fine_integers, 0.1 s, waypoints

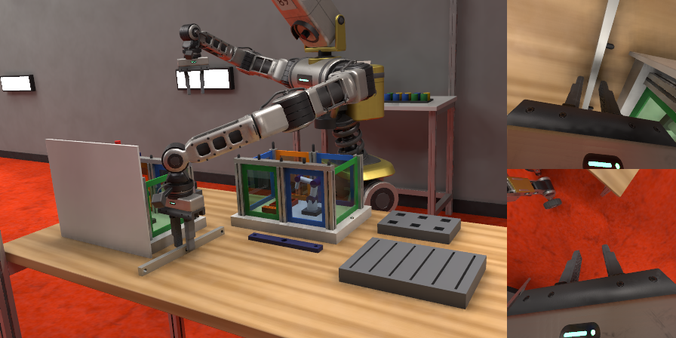R 380 -400 315, 0 0 -100, 100 -9 0, 39. L 576 341 26, 1 -1 -100, 59 -81 1, 30. Base. Camera 722 1487 477, -27 -93 -24, -95 29 -7
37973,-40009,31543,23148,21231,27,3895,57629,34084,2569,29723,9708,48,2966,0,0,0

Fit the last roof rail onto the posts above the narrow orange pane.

37976,-40050,31539,23040,21272,-64,3895,57668,34107,2638,29785,9824,19,0,0,-1,-2
